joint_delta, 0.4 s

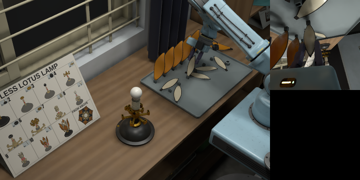R joints -3 63 -45 108 46 87 160, 493 -133 107, 0 52 -86, -100 2 1, 28. Torso joints 532. Base. Camera -202 1042 1139, 50 -55 -67, -73 -69 2

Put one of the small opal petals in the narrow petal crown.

R500499499497498502503473 B500500500
